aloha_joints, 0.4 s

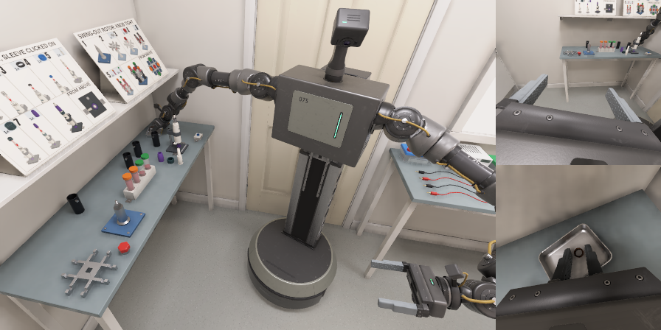R joints 26 89 -114 54 7 -6 -12, 122 -976 22, 15 -65 -74, -97 -23 0, 25. L joints 36 74 -47 97 -27 47 -138, 511 350 230, 31 -93 -20, -94 -27 -20, 110. Torso joints 741. Base. Camera 972 235 828, -67 -42 -61, -55 83 4
[0.624, 1.283, -0.814, 1.687, -0.468, 0.817, -2.407, 1.00, 0.450, 1.560, -1.989, 0.949, 0.126, -0.103, -0.207, 0.23, 0.741, 0.000, 0.000, 0.000]

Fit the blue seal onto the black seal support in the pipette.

[0.622, 1.284, -0.814, 1.686, -0.466, 0.819, -2.408, 1.00, 0.477, 1.611, -1.957, 1.026, 0.087, -0.122, -0.252, 0.31, 0.741, 0.000, 0.000, 0.000]
